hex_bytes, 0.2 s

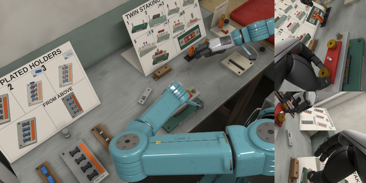R 251 835 795, -47 84 27, -87 -38 -31, 33, tips 15 23 124, 24 71 125, 6 71 125. L 126 896 606, -1 100 1, -8 1 -100, 10, tips 13 -30 124, 16 -64 126, 7 -44 69. Base. Camera 1006, -2 81 59, 100 2 0

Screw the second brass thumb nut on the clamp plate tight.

800800800800800800A6D800800800800800800800800800800800800800800800FFF7D97E480380F8087FA800800800800800800
